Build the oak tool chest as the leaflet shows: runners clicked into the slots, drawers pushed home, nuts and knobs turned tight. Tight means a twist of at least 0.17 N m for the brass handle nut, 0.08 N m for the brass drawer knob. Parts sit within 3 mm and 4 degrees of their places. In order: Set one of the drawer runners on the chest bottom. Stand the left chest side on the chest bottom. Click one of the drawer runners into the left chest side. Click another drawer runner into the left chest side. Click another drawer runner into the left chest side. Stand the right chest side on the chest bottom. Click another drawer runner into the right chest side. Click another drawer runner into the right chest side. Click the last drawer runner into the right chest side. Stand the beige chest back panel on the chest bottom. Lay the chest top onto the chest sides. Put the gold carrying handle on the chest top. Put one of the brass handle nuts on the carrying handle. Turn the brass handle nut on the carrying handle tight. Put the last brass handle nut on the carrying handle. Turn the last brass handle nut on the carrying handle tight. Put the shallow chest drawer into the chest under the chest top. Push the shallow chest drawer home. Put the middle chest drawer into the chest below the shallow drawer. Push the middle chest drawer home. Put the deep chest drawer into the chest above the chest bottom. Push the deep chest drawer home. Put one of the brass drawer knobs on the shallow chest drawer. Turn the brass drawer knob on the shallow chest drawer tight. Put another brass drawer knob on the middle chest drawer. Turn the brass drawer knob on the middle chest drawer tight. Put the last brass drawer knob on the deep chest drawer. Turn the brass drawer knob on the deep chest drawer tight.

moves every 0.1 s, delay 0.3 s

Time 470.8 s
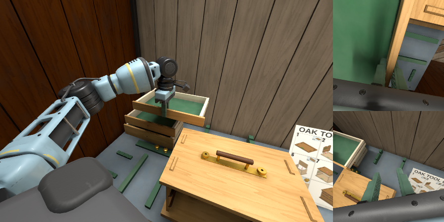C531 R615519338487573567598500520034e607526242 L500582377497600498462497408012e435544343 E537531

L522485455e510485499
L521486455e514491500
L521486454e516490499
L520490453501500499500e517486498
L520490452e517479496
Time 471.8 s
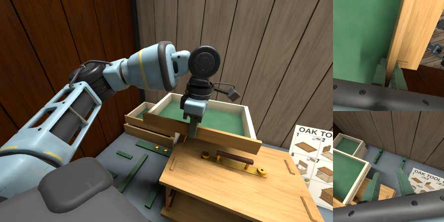C531 R615519338486573567598500520034e607527242 L523569328497600497463496407012e451530342 E537531

L513498460e526490492
L510497470502501499500e521490492
L506498484
L502499495502500499500
hold
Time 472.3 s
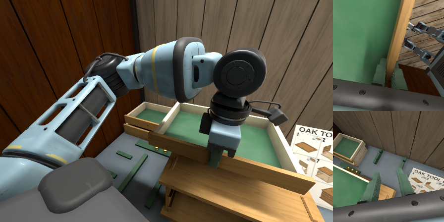C531 R615519338486573567598500520034e607527242 L532568303498600498463498407012e465525339 E537531

hold
L500499500502500499500
B494501500
L500498501502500499500 B483503500
B471505500
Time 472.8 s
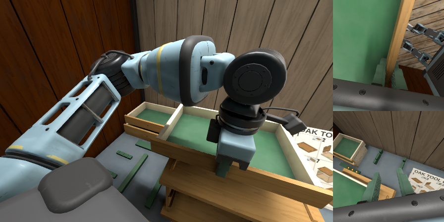C531 R615519338486573567598500520034e607526242 L533568298499600499463499407012e469524337 E537531

L496496497503500498500 B459507501
B449509501
B443510501
B439511500
B438511500
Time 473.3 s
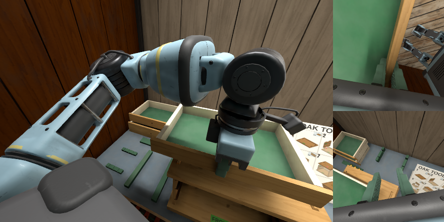C531 R615519338486573567598500520034e606526241 L533568298499600500463500407012e468524337 E537531

B440510501
B445509501
B452508501
B461507500
B472505500
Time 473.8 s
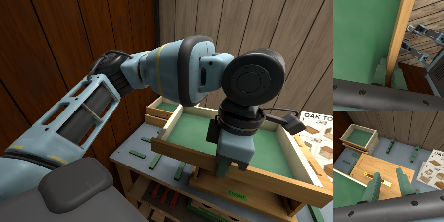C531 R615519338487573567598500520034e608527242 L533568299500600500463500407012e469524338 E537531

B485503500
hold
hold
hold
hold
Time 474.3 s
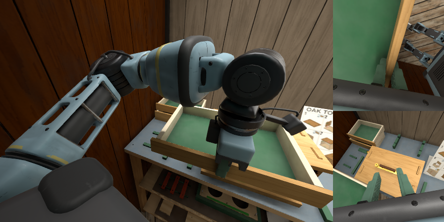C531 R615519338487573567598500520034e608527243 L534568299500600501463501407012e469524338 E537531

hold
hold
hold
L501499501
hold
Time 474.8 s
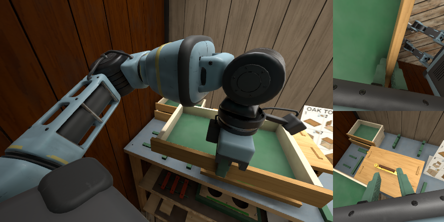C531 R615519338486573567598500520034e607526242 L533568299500600500463500407012e468524338 E537531

hold
E494501
E473507
E441516
E407526
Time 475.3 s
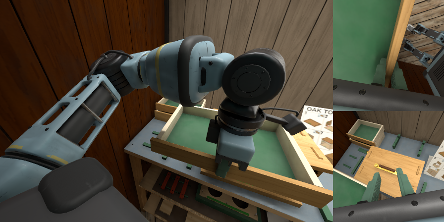C531 R615519338486573567598500520034e607527242 L533568299500600500463500407012e468524338 E537531

E382533
E370536
E372535
E391529
E422521
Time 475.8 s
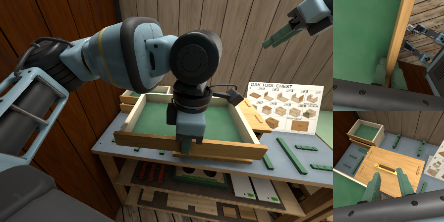C536 R572517369465573559586500551034e597524276 L508566305500600500496500400012e434522321 E518536

hold
hold
hold
hold
hold
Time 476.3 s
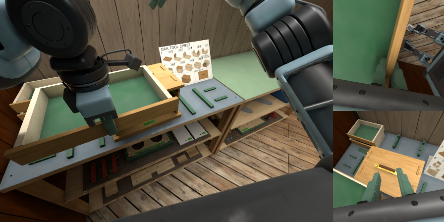C545 R490514386440573532547500588034e559521319 L468563299500600500548500412012e396518273 E487545

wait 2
L510507500
L522517500
L533525498
L539529497
L541531495
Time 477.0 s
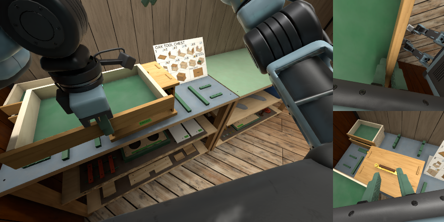C545 R487514386439573531545500589034e557521321 L468564298500600500550501414012e397519272 E486545

L541531494501500500500e535511519
L541530494e537511517
L542531495e539512516
L541532498e540514514
L538531503e538515511
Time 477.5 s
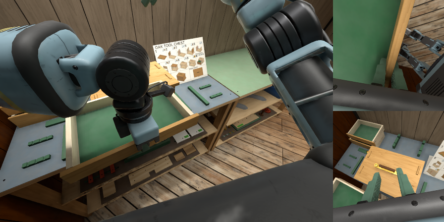C545 R487514386439573531545500589034e557521321 L489581296499600500550500414012e413525284 E486545

L524526518e525514506
L507519531e511512503
L494509534e499506501
L488502529e493502500
L491497517e494498499
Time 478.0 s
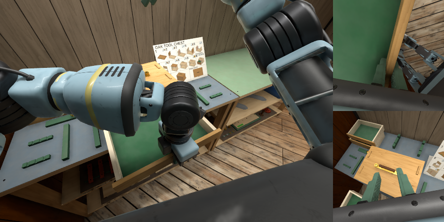C545 R487514386439573531545500589034e556521321 L508598299499600500550500413012e432534291 E486545

L496497506e498497499
Le500497499
hold
hold
L496498505
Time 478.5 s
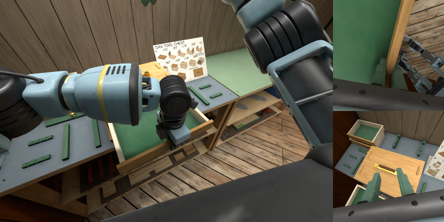C545 R487514386439573531545500589034e557521321 L505601310500600500550500413012e432537291 E486545

L493498509
L492498511502499501500
L494498510e498497500
L496498506e500496500
L499498502e501497500
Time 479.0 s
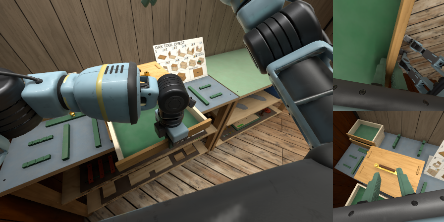C545 R487514386439573531545500589034e557521321 L504601312500600500550500413012e431537291 E486545

Le501497500
hold
hold
L499498502
L498498503502501502500
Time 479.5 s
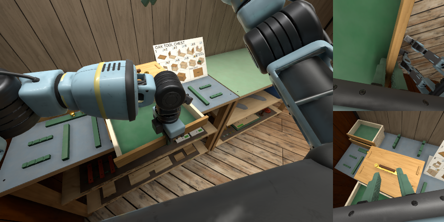C545 R487514386439573531545500589034e557521321 L502601314499600500551501414012e430537290 E486545

L498499504
L498499505
L497499506
L496498506
L497498505
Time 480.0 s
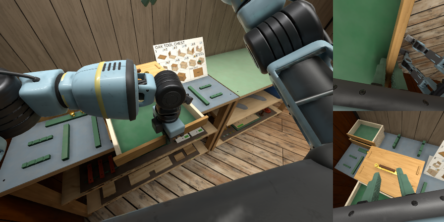C545 R487514386439573531545500589034e557521321 L501600315498600501550502413012e430536290 E486545

L497498505
L497498505
L497498505
L498498505e500497499
L498498505e500497499
